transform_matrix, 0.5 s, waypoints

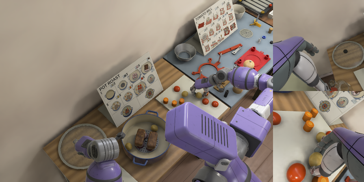R 384 -481 776, -1 0 -100, 92 39 -1, 36, tips 15 20 125, 24 71 126, 6 71 126, -10 40 66. L 499 275 1167, 0 0 -100, -100 0 0, 96, tips 15 12 123, 23 -106 124, 6 -106 125, -10 -40 67. Base. Camera 86 533 2196, 35 -47 -81, -81 -59 -1
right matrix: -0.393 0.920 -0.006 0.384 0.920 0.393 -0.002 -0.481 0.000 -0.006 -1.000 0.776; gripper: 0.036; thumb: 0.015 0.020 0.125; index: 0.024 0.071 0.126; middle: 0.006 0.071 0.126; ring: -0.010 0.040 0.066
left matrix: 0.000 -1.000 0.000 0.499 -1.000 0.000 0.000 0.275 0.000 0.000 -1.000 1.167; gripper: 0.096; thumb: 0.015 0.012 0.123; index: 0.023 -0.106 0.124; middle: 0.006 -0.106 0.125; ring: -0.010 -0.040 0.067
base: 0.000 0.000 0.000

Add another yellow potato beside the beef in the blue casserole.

right matrix: -0.421 0.907 0.001 0.389 0.907 0.421 -0.008 -0.467 -0.008 -0.003 -1.000 0.815; gripper: 0.019; thumb: 0.016 0.031 0.122; index: 0.024 0.066 0.124; middle: 0.006 0.066 0.124; ring: -0.010 0.040 0.060
left matrix: 0.000 -1.000 0.000 0.498 -1.000 0.000 0.000 0.274 0.000 0.000 -1.000 1.167; middle: 0.005 -0.106 0.125; ring: -0.010 -0.040 0.066
